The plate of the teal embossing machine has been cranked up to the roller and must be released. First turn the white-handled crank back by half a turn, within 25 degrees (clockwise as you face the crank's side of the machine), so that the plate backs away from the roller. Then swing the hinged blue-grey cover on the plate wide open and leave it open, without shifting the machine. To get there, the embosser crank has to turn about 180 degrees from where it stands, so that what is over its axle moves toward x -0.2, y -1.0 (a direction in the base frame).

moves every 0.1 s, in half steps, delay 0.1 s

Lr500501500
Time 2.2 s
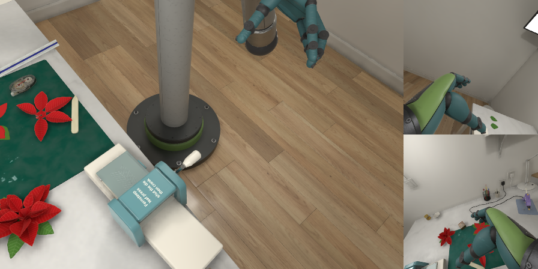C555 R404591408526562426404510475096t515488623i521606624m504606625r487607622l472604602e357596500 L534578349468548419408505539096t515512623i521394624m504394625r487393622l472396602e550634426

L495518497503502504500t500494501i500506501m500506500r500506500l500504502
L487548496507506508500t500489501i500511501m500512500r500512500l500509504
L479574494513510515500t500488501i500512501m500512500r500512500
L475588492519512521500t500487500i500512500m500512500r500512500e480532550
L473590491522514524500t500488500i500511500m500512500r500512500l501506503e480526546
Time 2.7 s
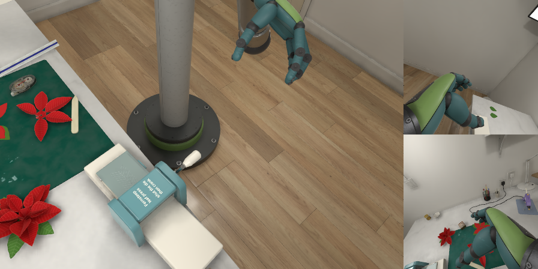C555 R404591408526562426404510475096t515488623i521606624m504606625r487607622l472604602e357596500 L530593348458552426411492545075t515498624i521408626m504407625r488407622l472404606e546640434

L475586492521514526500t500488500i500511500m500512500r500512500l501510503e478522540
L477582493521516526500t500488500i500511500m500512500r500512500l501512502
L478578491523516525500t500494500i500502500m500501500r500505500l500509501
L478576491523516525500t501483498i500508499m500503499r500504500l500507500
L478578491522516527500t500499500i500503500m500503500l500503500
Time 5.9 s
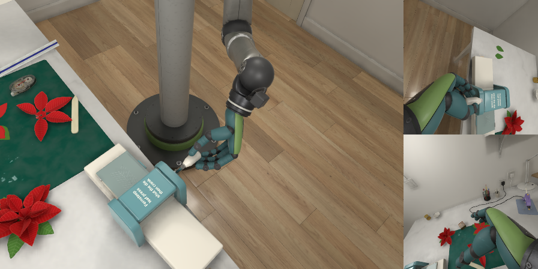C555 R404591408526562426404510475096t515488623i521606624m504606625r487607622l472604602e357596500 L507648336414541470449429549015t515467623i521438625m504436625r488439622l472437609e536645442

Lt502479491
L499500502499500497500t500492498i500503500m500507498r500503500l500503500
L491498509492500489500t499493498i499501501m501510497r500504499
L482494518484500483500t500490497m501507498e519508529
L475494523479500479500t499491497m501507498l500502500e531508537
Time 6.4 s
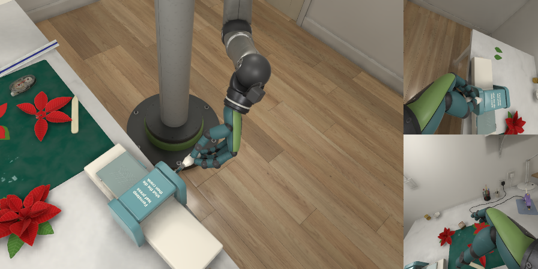C555 R404591408526562426404510475096t515488623i521606624m504606625r487607622l472604602e357596500 L505647338417544467445436553005t517461622i520446623m504436625r487441622l472440609e538646445

L472498524478500478500t499495499i500499501m500506499r500501500e518510540
L471504528478500476500t498499500i501498501m500505499e505510545
L467508531477500475500t498501500i501496501m500504499e512508544
L468514529477500475500t498501500i500496501m500502499e523506543
L471520528477500475500t499501500e527502540
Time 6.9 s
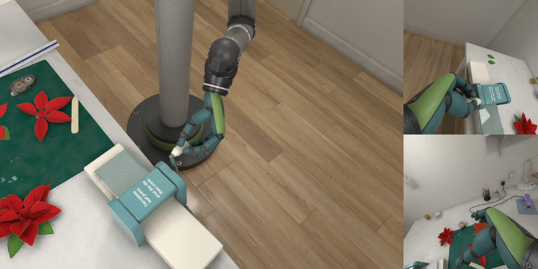C555 R404591408526562426404510475096t515488623i521606624m504606625r487607622l472604602e357596500 L498647345428554456433463564009t516465623i521442624m504438625r487442622l472441609e543648456

L471528526475500474500t499501500i500498501e522502540
L475534523473500473500i500498500m499500500e510504543
L479538521473500473500t499500500i500498500e507502539
L483540516475500474500e509500531
L488544510475502474500t500497500e511498523
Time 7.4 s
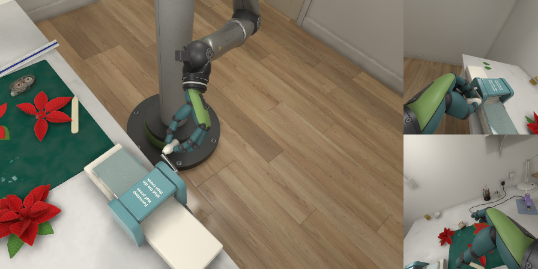C555 R404591408526562426404510475096t515488623i521606624m504606625r487607622l472604602e357596500 L493656350442558443428496569015t516469624i521439625m503438625r487442622l472441609e547648466

L493544505473502473500t500496499i500501500m501502499r500501500e512498517
L500542500473500473500t500495499i500502500e512498508
L504540496475500474500m500502500e508498502
L509536491477500475500t500495499m500501500r500501500e496500503
L512532488476500477500i500499500e489502504
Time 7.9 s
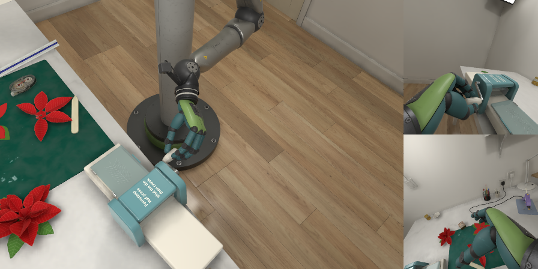C555 R404591408526562426404510475096t515488623i521606624m504606625r487607622l472604602e357596500 L493667350455555430432530567015t515470624i521441625m504439625r487443622l472441609e549648468

L512526488478500478500t500496499
L513522487478500478500
L514518485478500478500t500497499
L513512487480500481500t500498499m500500501
L508504493490500488500t500499500m500501500
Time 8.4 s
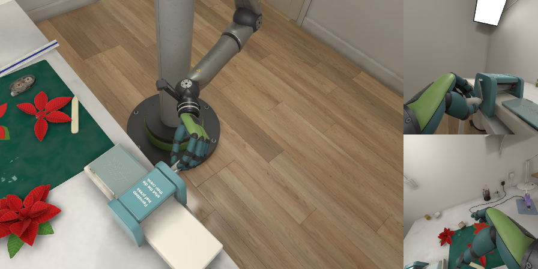C555 R404591408526562426404510475096t515488623i521606624m504606625r487607622l472604602e357596500 L497673346465547419440556558016t515471624i521440625m504439625r487443622l472441609e548648466

L501500498497500496500t500501500m500499500r500499500l500499500
Lt500501500i500498500m500498499r500498500l500498500
Lt500502500i500497500m500497500r500497500l500497500
Lt500502500i500497500m500497500r500497500l500497500
Lt500504500i500495500m500494500r500493500l500493500
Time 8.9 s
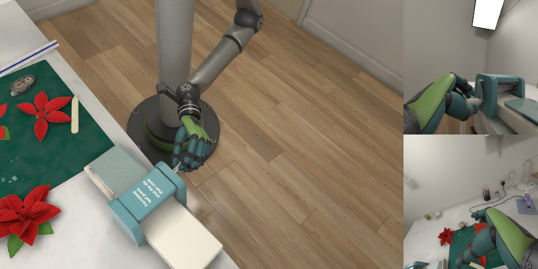C555 R404591408526562426404510475096t515488623i521606624m504606625r487607622l472604602e357596500 L497673346466547418441557557021t515474625i521437625m504436625r487441622l472439609e548648465

Lt500502500i500495500r500491500l500491500
Li500496501r500492500l500492500
Lr500495500
hold
hold
L501490512
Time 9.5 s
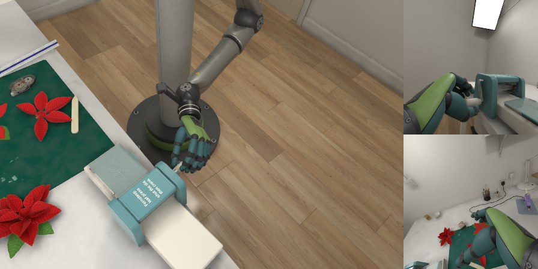C555 R404591408526562426404510475096t515488623i521606624m504606625r487607622l472604602e357596500 L497673346466547418441557557029t515476625i521432626m504431625r487431622l472429609e548648465

L501480525502500501500l501500500
L492476534505500507500i500499500e507500530
L477474538513500515500e513498520
L463482535520500519500e500500513
L454490529522500522500e494502504
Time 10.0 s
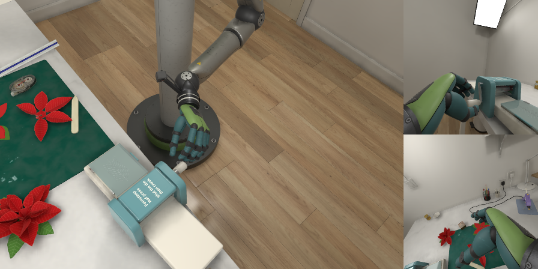C555 R404591408526562426404510475096t515488623i521606624m504606625r487607622l472604602e357596500 L493667354462551423436546562029t515476625i521431626m504431625r487431622l473429609e550647471

L451500522522500524500e491502491
L452506516522500522500e487504487
L452512512524500523500e485504481
L451516509523500525500e487502473
L453520505521500521500e484502474
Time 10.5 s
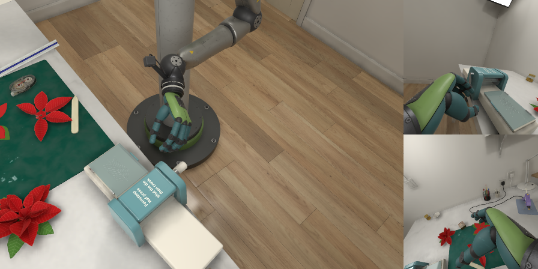C555 R404591408526562426404510475096t515488623i521606624m504606625r487607622l472604602e357596500 L480669359451556433430519568029t515476625i521431626m504431625r487431622l473429609e546648467

L454524502520500519500e484502474
L463524502515500514500e492498471
L475520501509500509500e495498478
L487512500e496500491
hold
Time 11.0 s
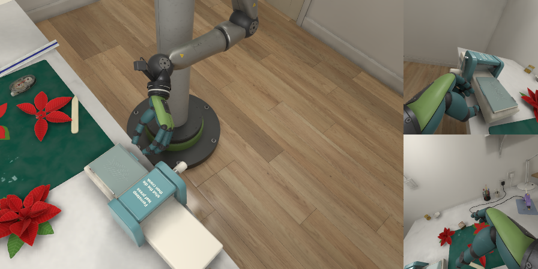C555 R404591408526562426404510475096t515488623i521606624m504606625r487607622l472604602e357596500 L470675360443557441428500569029t515476625i521431626m504431625r487431622l473429609e543648462

hold
hold
L494500495502502501500
L487500489
L487500487
L487500489
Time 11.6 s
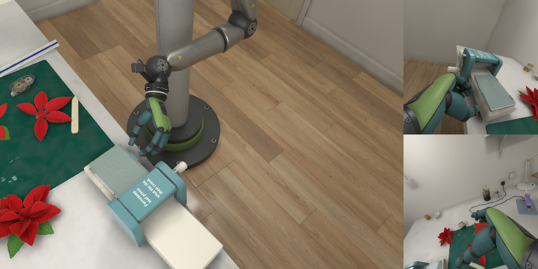C555 R404591408526562426404510475096t515488623i521606624m504606625r487607622l472604602e357596500 L468675359442558442429499570029t515476625i521431626m504431625r487431622l473429609e541648460

L489496490
L493494492
L493490492i501500500
L493488492
L494484495
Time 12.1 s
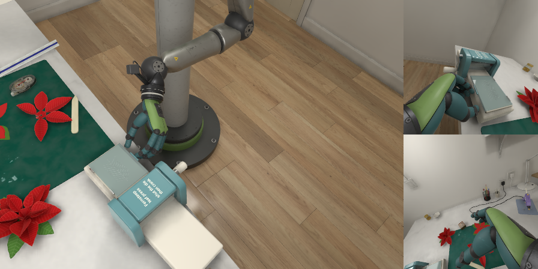C555 R404591408526562426404510475096t515488623i521606624m504606625r487607622l472604602e357596500 L466673357443558442429499570029t513476624i521432625m504431625r487431622l473429609e539648458

L494482495
L494478495t503500500
L495474493
L491468491
L488464488e494496477
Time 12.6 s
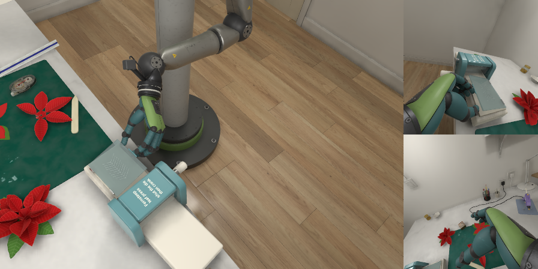C555 R404591408526562426404510475096t515488623i521606624m504606625r487607622l472604602e357596500 L465667355442558442429500570029t515476624i521431625m504431625r487431622l473429609e538648456

L484460483i500499500e496492462
L478458476e491490455
L472460471e484488452
L469462467e474488454
L466466465e465488458
